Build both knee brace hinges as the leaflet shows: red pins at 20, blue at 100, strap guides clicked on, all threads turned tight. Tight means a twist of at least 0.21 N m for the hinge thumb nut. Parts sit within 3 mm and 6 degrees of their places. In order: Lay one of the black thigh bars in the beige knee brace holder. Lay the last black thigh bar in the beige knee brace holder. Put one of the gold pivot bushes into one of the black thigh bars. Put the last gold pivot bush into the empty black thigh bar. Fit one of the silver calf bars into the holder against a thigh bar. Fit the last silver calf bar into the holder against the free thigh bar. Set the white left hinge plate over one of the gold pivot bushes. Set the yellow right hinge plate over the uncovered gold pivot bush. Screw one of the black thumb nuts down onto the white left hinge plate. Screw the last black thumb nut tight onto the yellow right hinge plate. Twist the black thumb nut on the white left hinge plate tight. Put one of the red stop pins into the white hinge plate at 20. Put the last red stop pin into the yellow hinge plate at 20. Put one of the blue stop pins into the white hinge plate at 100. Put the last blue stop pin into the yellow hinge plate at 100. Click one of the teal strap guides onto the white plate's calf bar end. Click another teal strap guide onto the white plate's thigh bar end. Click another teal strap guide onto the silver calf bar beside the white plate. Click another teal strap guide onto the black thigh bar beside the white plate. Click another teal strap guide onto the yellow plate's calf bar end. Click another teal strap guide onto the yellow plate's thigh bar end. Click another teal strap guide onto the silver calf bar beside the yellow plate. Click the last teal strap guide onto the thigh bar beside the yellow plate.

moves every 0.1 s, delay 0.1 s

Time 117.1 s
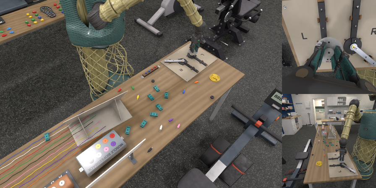C553 R619781588500600500406500465026e539633578

R500501502
R500503504
R501508509499499500500
R502512514499498500500
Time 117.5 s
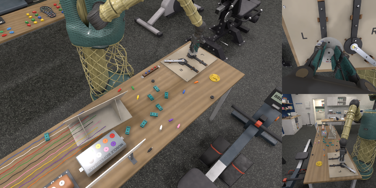C553 R619781588500600500406500465026e539634579

R501512513
R501507508500499499500e503506498
R500503504
hold
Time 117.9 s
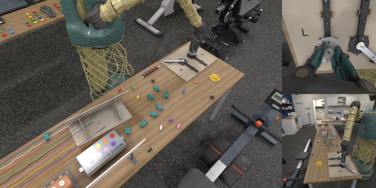C553 R620786593500600499407500463026e541638582

hold
hold
hold
hold
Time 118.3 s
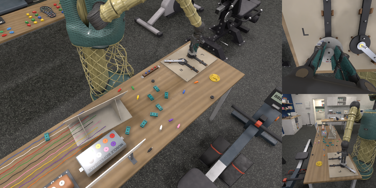C553 R620786594501600499407501463026e541638581

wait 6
R500499501
hold
hold
R500500500
hold
hold
hold
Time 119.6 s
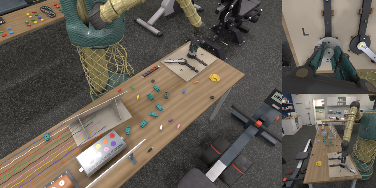C553 R620786594501600499407501463026e541638581

hold
R500503500
R501506501500499500500
R501508501
R501509500
R500510500
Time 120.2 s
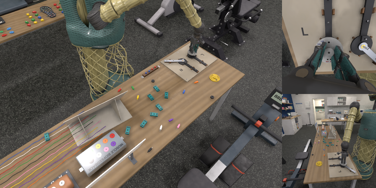C553 R620789594501600500408500462026e542640581

R500512500
R500511500
R500508500
hold
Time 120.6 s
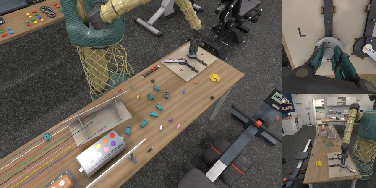C553 R620794594501600500408500462026e544643581

R499501500
hold
hold
R500501500500500500513
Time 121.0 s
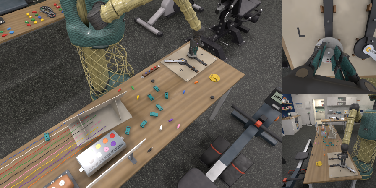C553 R620794594501600500408501462026e544644582

hold
hold
hold
hold
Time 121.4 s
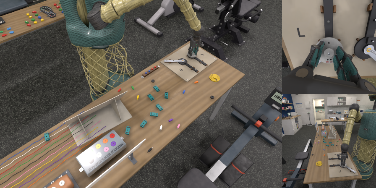C553 R620795594501600500408501462040e544644581

hold
R499494500
R499487500500500501500
R500476500
R502470498500500500510
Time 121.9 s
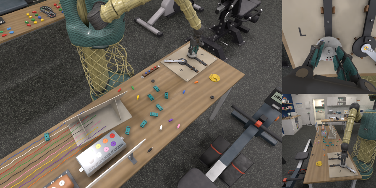C553 R620791594500600500408500462040e543642581

R506473491
R511481482
R518490470501501501500
R524497460
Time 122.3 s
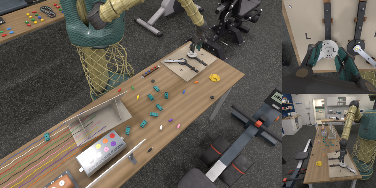C553 R624780588500600500407500462050e541636578

R527500453500501500500
R529500451500502500500e510519467
R530500450e510522466
R530501449500501499500e509524469
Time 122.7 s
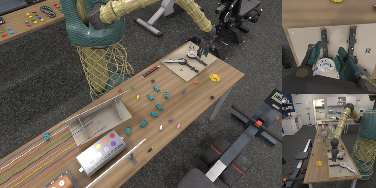C553 R635780567499600500407499464050e544642565

R530501449499501499500e508526471
R530499450499502499500
R530499451
R528501452500501500500
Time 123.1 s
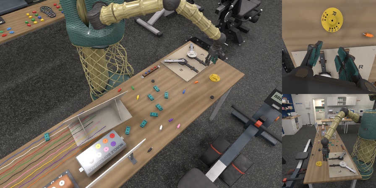C553 R648780545500600500406500466050e548654551

R524503459
R519506468500501499500
R513514481
R507521491
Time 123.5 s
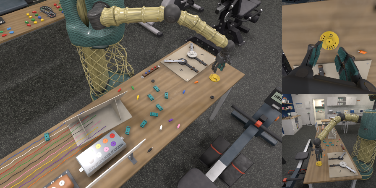C553 R658782527499600501405500468050e550670542

R502521497
R501515499
R500507500
hold
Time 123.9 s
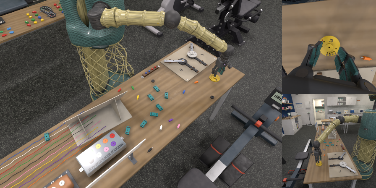C553 R659790526500600500405500468050e552680541

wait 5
R500499501
hold
hold
hold
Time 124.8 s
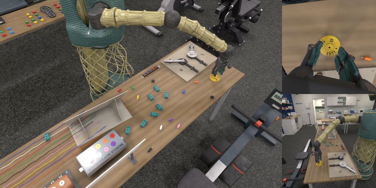C553 R659790526500600500405500467050e552680541

R499505501
R499511501500500500492
R499518501500499500500
R499521501
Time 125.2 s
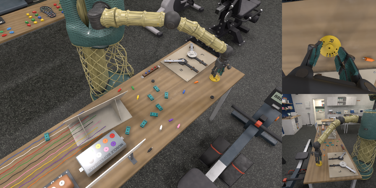C553 R659793526500600500405500467045e552681542

R499520501
R500513500
R499507500
hold
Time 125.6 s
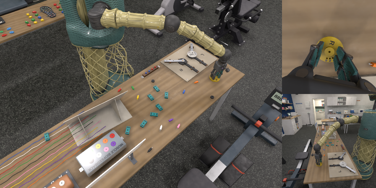C553 R658801526500600500406500467042e552688542

hold
R500499500500500500460
R500499500500500500460
R500499501500500500464
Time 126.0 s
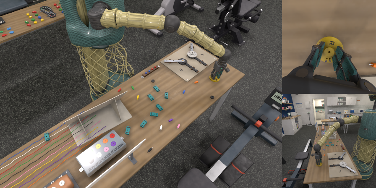C553 R658801526500600500406500467027e552688542

hold
hold
R500500500
hold
hold
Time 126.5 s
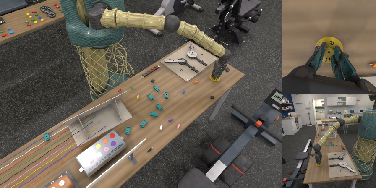C553 R658801526500600500406500467025e552688542

hold
hold
R500494500
R499486500
R498473502500498500500
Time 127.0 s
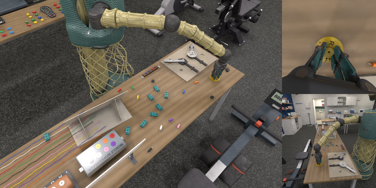C553 R658800526500600500406500467024e552688542

R495464504500496500500
R489461509499490500500
R481466514500484500500
R473476520500476501500
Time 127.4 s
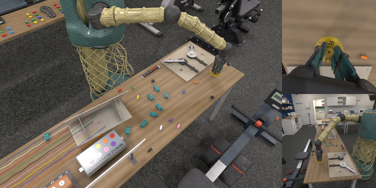C553 R655785529501600499410500456024e551672542

R466486525500470501500e487455495
R462494528500467501500
R461497529500466501500
R460499529500465501500
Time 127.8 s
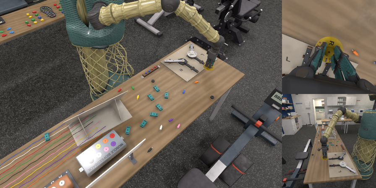C553 R640780540500600499439500421024e545651541

R461499529501464501500
R461499529501465501500
R460499529500465500500
R460498529500465500500e488481493
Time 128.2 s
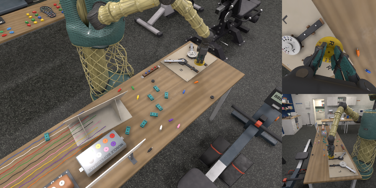C553 R623779553501600500488500401024e539638540

R461498529500465501500
R462499528500466501500
R464499527501468501500
R468499523500472501500
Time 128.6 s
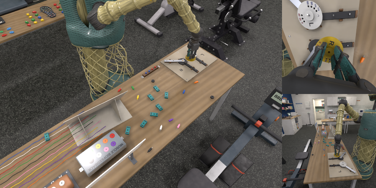C553 R606779566501600499540499408024e534630538

R475500518500478501500
R484508512500486501500
R492516507501492500500
R497517503
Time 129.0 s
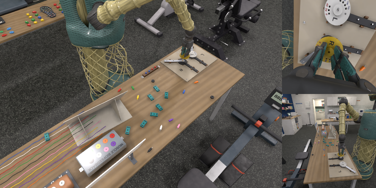C553 R597781573500600499564499423024e533627539

R499514500500499500500
R500507500
hold
hold
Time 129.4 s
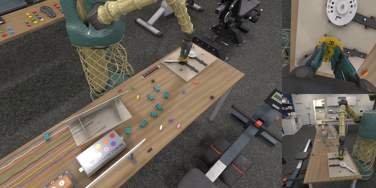C553 R596786574500600500566500425024e535630540

hold
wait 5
R499503500
R498506499
R498508499
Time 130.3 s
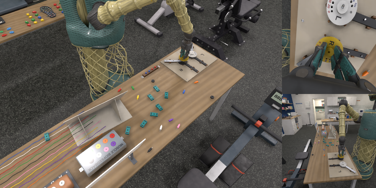C553 R596787573500600500566500425024e535631540

R499509500e504508498
R500512500e505509498
R500513500
R500511500
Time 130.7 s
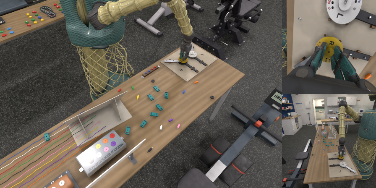C553 R596792573500600500566500425024e537634539

R500508501
R500504500
hold
hold
